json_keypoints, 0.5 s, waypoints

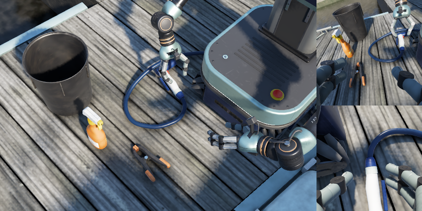R 260 -251 113, 11 48 -87, 95 -29 -4, 52, tips 0 -35 145, 12 34 146, -12 34 146. L 423 85 303, 10 -88 -47, -95 6 -32, 72, tips 0 45 146, 12 -44 147, -12 -44 147. Camera 980 348 1388, -38 -37 -85, -71 71 1
{"right": {"points": [246.5, -308.7, 216.9, 225.3, -240.2, 114.2, 293.8, -261.3, 111.1], "thumb": [0.0, -34.8, 145.4], "index": [11.5, 34.0, 146.4], "middle": [-11.5, 34.0, 146.4]}, "left": {"points": [411.2, 190.6, 359.5, 379.5, 88.4, 288.3, 466.5, 82.5, 317.3], "thumb": [0.0, 45.2, 146.0], "index": [11.5, -43.8, 146.9], "middle": [-11.5, -43.8, 146.9]}}

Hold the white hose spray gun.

{"right": {"points": [246.4, -308.7, 174.9, 225.2, -240.2, 72.2, 293.9, -261.3, 69.1], "thumb": [0.0, -34.7, 145.4], "index": [11.5, 34.7, 146.9], "middle": [-11.5, 34.7, 146.9]}, "left": {"points": [411.1, 190.9, 316.8, 379.4, 88.3, 246.3, 466.6, 82.7, 275.2], "thumb": [0.0, 45.0, 146.0], "index": [11.5, -44.4, 146.9], "middle": [-11.5, -44.4, 146.9]}}
